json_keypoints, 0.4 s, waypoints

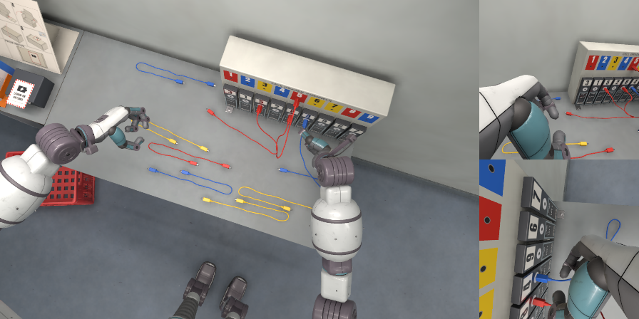R 789 -22 163, 42 78 -47, 4 -53 -85, 15, tips 24 34 134, 26 83 135, 9 54 90. L 552 434 267, 7 -60 -80, -98 -20 7, 13, tips 24 -34 134, 26 -82 135, 9 -54 93. Base. Camera 463 57 1286, 14 7 -99, 43 -90 -1
{"right": {"points": [739.1, -115.7, 218.8, 788.6, -12.9, 177.6, 790.0, -31.3, 148.2], "thumb": [24.2, 33.5, 133.5], "index": [25.6, 82.9, 135.3], "middle": [8.8, 54.3, 89.8]}, "left": {"points": [543.8, 505.1, 362.7, 535.7, 430.3, 267.8, 567.9, 436.7, 265.6], "thumb": [24.1, -34.4, 133.6], "index": [25.7, -81.5, 135.4], "middle": [8.9, -54.0, 92.5]}, "base": [0.0, 0.0, 0.000]}

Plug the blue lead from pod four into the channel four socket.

{"right": {"points": [720.1, -124.9, 255.4, 740.6, -18.3, 201.6, 748.6, -37.9, 176.1], "thumb": [24.0, 34.9, 133.3], "index": [25.6, 81.7, 135.3], "middle": [8.8, 54.2, 92.5]}, "left": {"points": [544.4, 505.5, 362.3, 536.2, 430.4, 267.6, 568.5, 437.0, 265.4], "thumb": [23.8, -34.0, 133.2], "index": [25.6, -81.4, 135.4], "middle": [8.9, -54.1, 92.4]}, "base": [0.0, 0.1, 0.000]}
